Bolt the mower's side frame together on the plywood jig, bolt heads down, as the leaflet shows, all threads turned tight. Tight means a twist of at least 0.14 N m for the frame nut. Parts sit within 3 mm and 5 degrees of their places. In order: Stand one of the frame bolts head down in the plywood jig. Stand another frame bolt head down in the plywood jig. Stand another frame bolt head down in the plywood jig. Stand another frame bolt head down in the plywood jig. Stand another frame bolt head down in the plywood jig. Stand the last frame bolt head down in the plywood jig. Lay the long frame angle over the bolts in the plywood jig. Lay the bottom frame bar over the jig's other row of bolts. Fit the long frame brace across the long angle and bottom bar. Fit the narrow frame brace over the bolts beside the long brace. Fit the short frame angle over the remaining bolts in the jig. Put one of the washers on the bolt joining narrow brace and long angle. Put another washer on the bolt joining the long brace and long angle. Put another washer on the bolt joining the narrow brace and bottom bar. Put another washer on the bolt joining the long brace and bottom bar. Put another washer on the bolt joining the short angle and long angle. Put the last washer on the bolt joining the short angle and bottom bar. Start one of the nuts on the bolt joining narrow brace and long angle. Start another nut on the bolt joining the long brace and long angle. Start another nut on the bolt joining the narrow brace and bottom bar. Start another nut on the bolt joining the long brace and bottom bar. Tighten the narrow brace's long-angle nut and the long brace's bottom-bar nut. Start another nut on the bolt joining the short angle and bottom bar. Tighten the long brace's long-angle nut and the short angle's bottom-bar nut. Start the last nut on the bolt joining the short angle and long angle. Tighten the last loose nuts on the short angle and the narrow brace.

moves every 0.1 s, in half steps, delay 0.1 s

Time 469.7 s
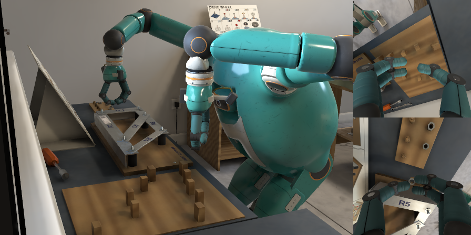C517 R445608639500600500573500568005t500488629i512512631m488506629e466540711 L511590487500600500485500401019t500519629i512482631m488483630e587538481

R529480385499484498500e454484399
R530494383499484498500e458492393
R530502383500484500500e465498387
R530500381498484501500e474498385
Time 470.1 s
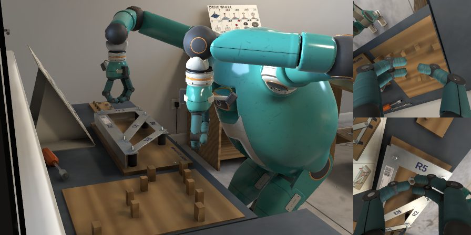C517 R452603615500600500564499577005t500488629i512512631m488506629e456537690 L511590487500600500485500401019t500519629i512482631m488483630e587537481

R530500381498484501500e483504384
R530502383500484500500e493506383
R530504383500484500500e503506382
R530504383498482501500e512508384
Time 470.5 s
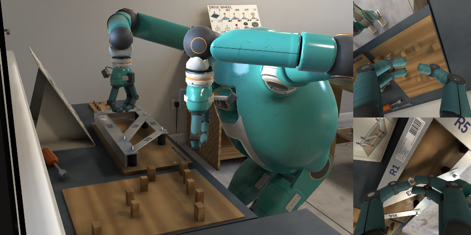C517 R458603589500600501554499584005t500488629i512512631m488506629e452538663 L511591487500600500485500401019t500519629i512482631m488483630e587537481

R528504383498482501500e522506389
R530506383498484501500
R530508383498484501500
R530506383498484501500
